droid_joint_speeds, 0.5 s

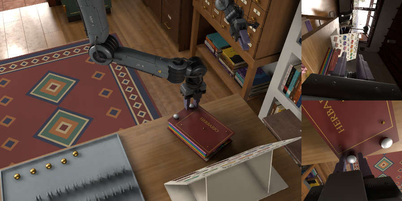R joints 1 3 -26 86 -29 -84 84, 369 -68 77, 0 0 -100, -49 -87 0, 34. L joints 12 62 -73 89 33 33 -42, 429 260 225, 68 -73 -8, -2 -13 99, 29. Torso joints 685. Base. Camera 801 -876 1081, -43 53 -73, 79 62 -2

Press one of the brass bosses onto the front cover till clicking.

[-0.16, -0.02, 0.20, 0.27, -0.14, -0.15, -0.05, 0.64, 0.00, 0.00, 0.00, 0.00, 0.00, 0.00, 0.00, 0.70, 0.000, 0.000, 0.000, 0.000]
